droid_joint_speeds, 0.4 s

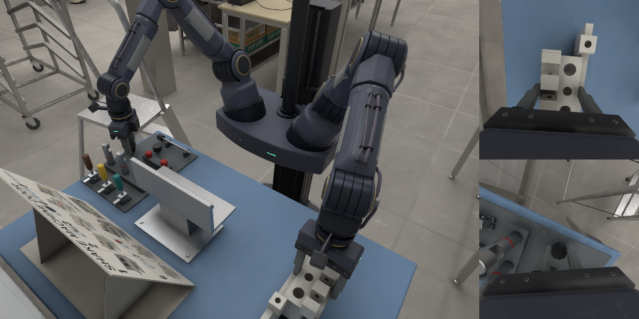R joints 3 32 -9 96 -19 50 61, 482 -300 27, 0 0 -100, -86 -50 0, 29. L joints 11 36 -11 68 -10 60 -18, 577 413 94, 17 0 -99, 0 -100 0, 74. Torso joints 499. Base. Camera 942 490 710, -60 -45 -66, -60 80 0

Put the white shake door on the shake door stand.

[-0.01, -0.04, 0.00, -0.01, 0.00, 0.05, -0.01, 1.00, -0.01, -0.03, 0.00, 0.00, 0.01, 0.01, 0.00, 0.42, 0.000, 0.000, 0.000, 0.000]
